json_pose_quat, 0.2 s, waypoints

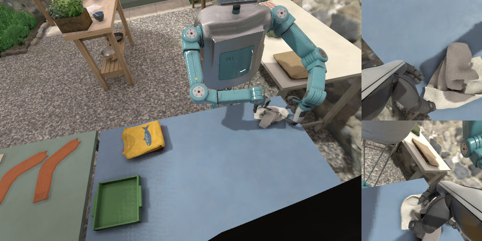R 353 80 73, -1 1 -100, -35 94 1, 53, tips 15 13 124, 21 80 125, 4 81 126. L 435 217 59, -71 8 -70, -69 9 72, 60, tips 15 -10 125, 21 -85 126, 4 -85 125. Base. Camera 948 -444 938, -60 4 -80, 23 97 -12
{"right": {"position": [0.353, 0.080, 0.073], "rotation": [0.001, 0.180, -0.984, -0.007], "gripper": 0.053, "thumb": [0.015, 0.013, 0.124], "index": [0.021, 0.080, 0.125], "middle": [0.004, 0.081, 0.126]}, "left": {"position": [0.435, 0.217, 0.059], "rotation": [0.260, 0.610, -0.690, -0.291], "gripper": 0.060, "thumb": [0.015, -0.010, 0.125], "index": [0.021, -0.085, 0.126], "middle": [0.004, -0.085, 0.125]}, "base": [0.000, 0.000, 0.000]}

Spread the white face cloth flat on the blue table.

{"right": {"position": [0.352, 0.083, 0.071], "rotation": [0.004, 0.200, -0.980, -0.011], "thumb": [0.014, 0.012, 0.124], "middle": [0.003, 0.081, 0.126]}, "left": {"position": [0.413, 0.219, 0.050], "rotation": [0.258, 0.610, -0.691, -0.290], "gripper": 0.061, "index": [0.022, -0.085, 0.126], "middle": [0.003, -0.085, 0.125]}, "base": [0.000, 0.001, 0.000]}
